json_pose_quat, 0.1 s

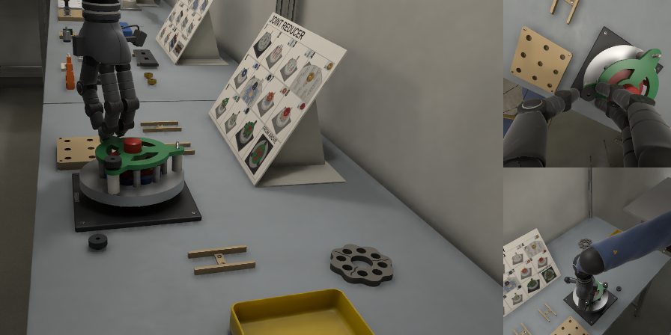R 469 -405 119, -1 0 -100, 15 -99 0, 27, tips 0 -25 177, 15 24 178, -15 25 178. Base. Camera 141 -1259 450, 56 72 -41, 81 -58 8
{"arm": {"position": [0.469, -0.405, 0.119], "rotation": [0.002, 0.997, 0.074, -0.003], "gripper": 0.027, "thumb": [0.000, -0.025, 0.177], "index": [0.015, 0.024, 0.178], "middle": [-0.015, 0.025, 0.178]}, "base": [0.000, 0.000, 0.000]}

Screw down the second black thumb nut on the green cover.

{"arm": {"position": [0.468, -0.405, 0.119], "rotation": [0.001, 0.962, 0.272, -0.001], "gripper": 0.017, "thumb": [0.000, -0.020, 0.177], "index": [0.015, 0.019, 0.178], "middle": [-0.015, 0.019, 0.178]}}
